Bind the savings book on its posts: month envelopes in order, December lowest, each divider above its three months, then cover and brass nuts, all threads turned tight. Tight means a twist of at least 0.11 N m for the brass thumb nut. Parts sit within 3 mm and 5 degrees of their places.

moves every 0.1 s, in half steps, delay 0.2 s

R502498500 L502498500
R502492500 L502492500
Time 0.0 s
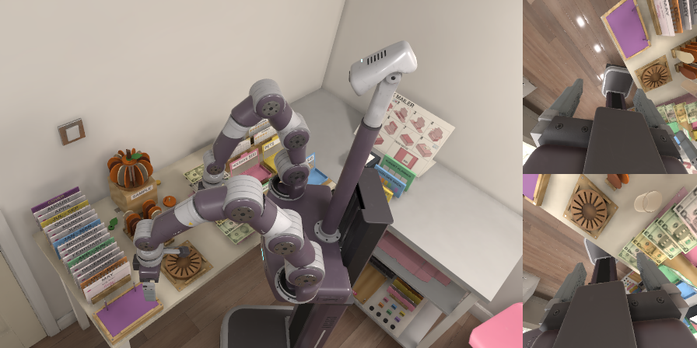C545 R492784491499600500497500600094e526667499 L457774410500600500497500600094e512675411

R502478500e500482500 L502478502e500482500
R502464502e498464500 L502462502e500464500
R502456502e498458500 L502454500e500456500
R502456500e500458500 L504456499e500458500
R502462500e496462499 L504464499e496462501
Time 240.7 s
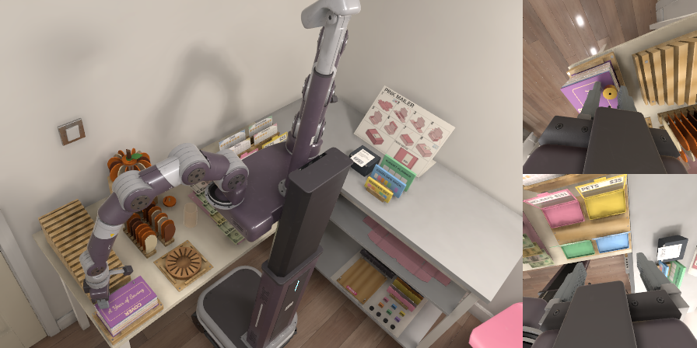C545 R589762611500600500572500569094e578653569 L413827420500600500459500591033e442710440

L502498501499392502500
L502498501500392500500
L502498501500394500500
L502498501499394502500
L502498501499392502500
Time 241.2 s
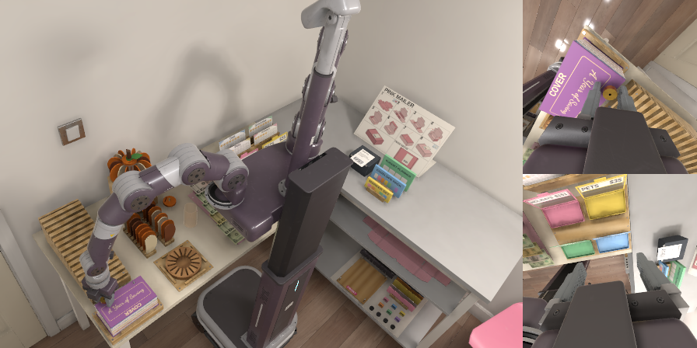C545 R589762611500600500572500569094e578653569 L413827420501600500401501513033e442710440

L502498501500392500500
L500498500500394500500
L500498500499394502500
L502498501499392502500
L502498501500392500500
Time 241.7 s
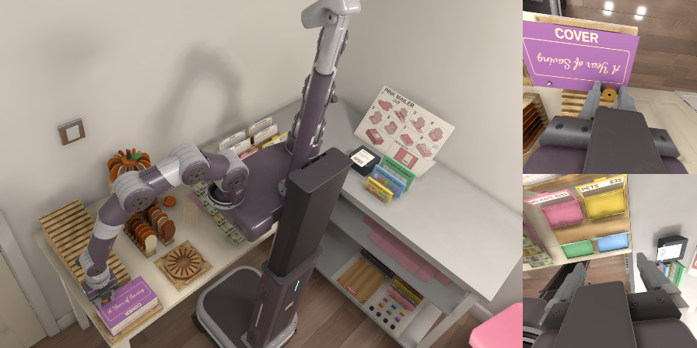C545 R589762611500600500572500569094e578653569 L413827420500600500437500422033e442710440

L501498503500394500500
L501498503500400500481
L502498501500440500500
L500498500499490502500
L501498498499546502500
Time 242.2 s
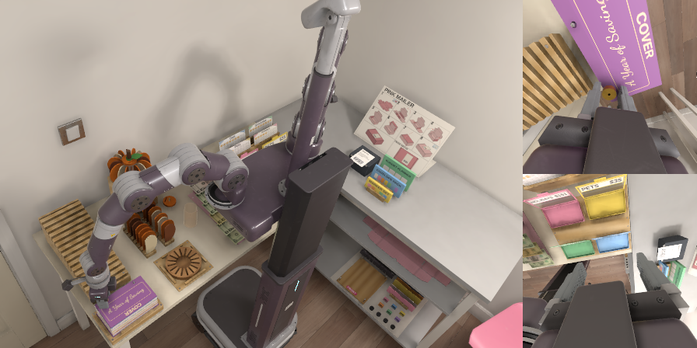C545 R589762611500600500572500569094e578653569 L413827420500600500527500404024e442710440

L501498498500588500500
L501498498500606500500
L500498500500610500500
L500498500500608500500
L500498500500608500500
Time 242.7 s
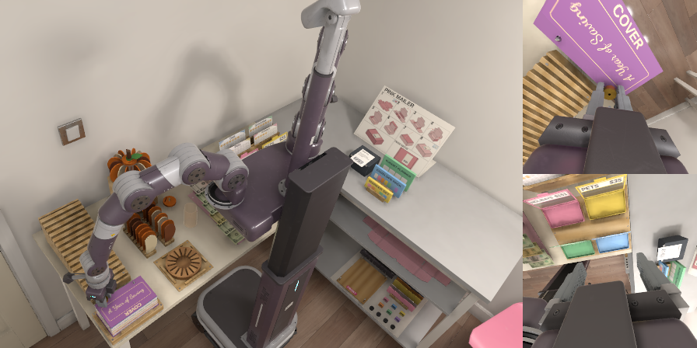C545 R589762611500600500572500569094e578653569 L413827420500600500466500406023e442710440

L502498501500606500500
L502498501500602500500
L502498501500576500500
L502498501500550500500
L502498501500538500500
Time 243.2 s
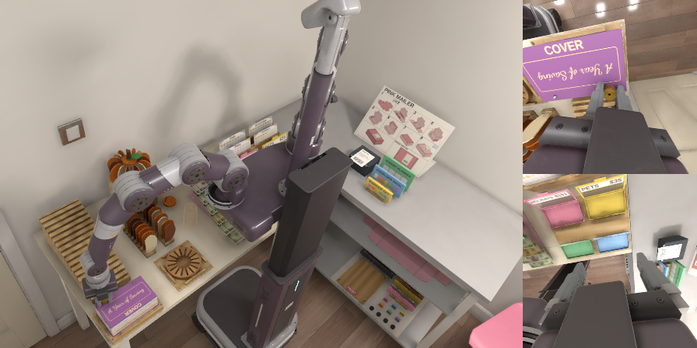C545 R589762611500600500572500569094e578653569 L413827420500600500403500476023e442710440

L502498501500536500500
L502498501500536500500
L502498501500540500500
L503498499500564500500
L503498499500592500500
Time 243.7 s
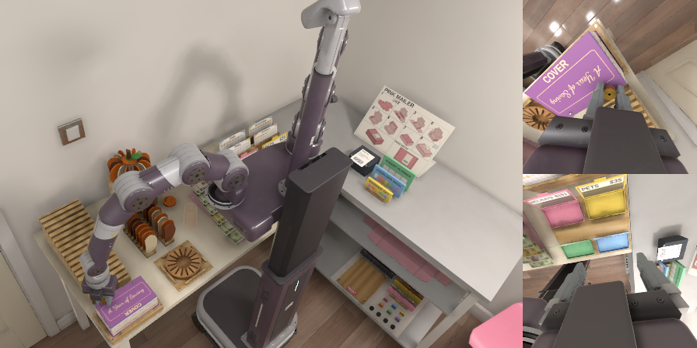C545 R589762611500600500572500569094e578653569 L413827420500600500401500514023e442710440

L502498501498604499500
L502498501498606499500
L503498499500608500500
L503498499500608500500
L503498499498608499500
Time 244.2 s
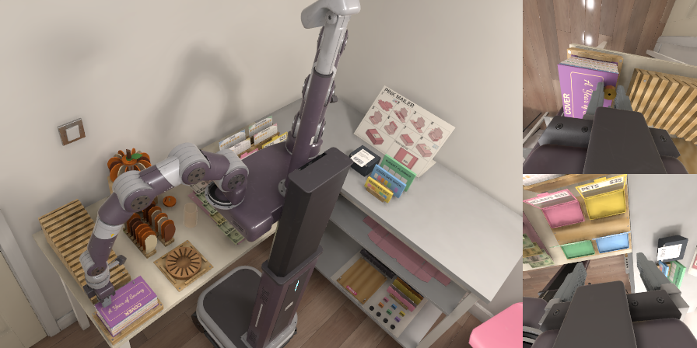C545 R589762611500600500572500569094e578653569 L412827420500600500449500586023e442710440

L503498499498608499500
L503498499500606500500
L503498499500606500500
L503498499498608499500
L503498499498608499500
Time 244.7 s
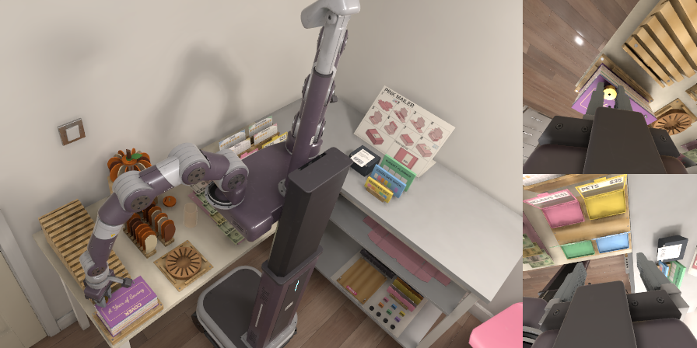C545 R589762611500600500572500569094e578653569 L412827420500600500537500593023e442710440

L503498499500608500500
L503498499500608500500
L503498499500606500500
L503498499500606500500
L503498499500608500500
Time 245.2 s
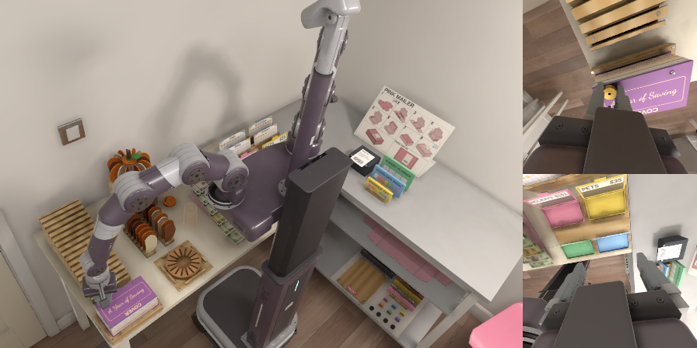C545 R589762611500600500572500569094e578653569 L413827420500600500600500506022e442710440

L503498499500600500500
L503498499500562500500
hold
hold
L503498499500500500500
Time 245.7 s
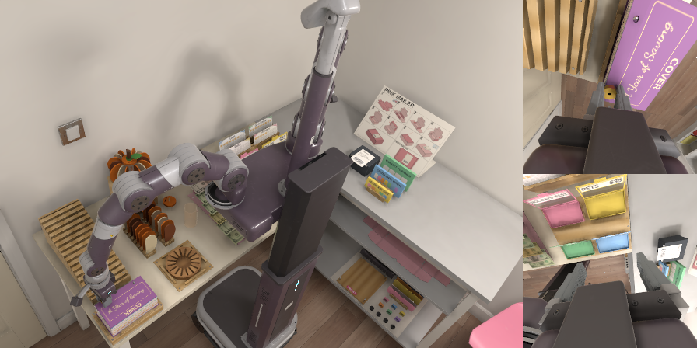C545 R589762611500600500572500569094e578653569 L413827420500600500575500433022e442710440

hold
hold
L503498499500496500511
L503498499500488500500
L502498501500450500500
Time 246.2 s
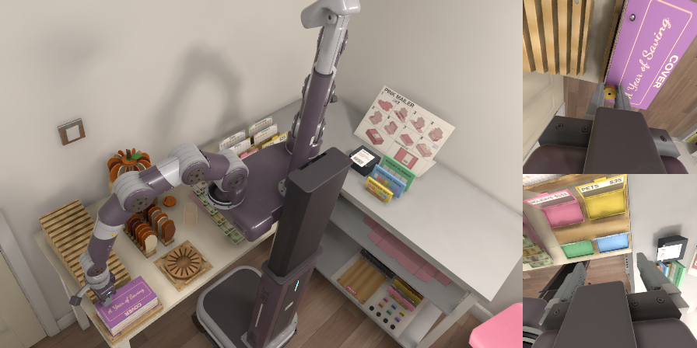C545 R589762611500600500572500569094e578653569 L413827420500600500574500433023e442710440

L502498501500412500500
L502498501498396499500
L502498501498394499500
L501498503499392502500
L502498501499392502500
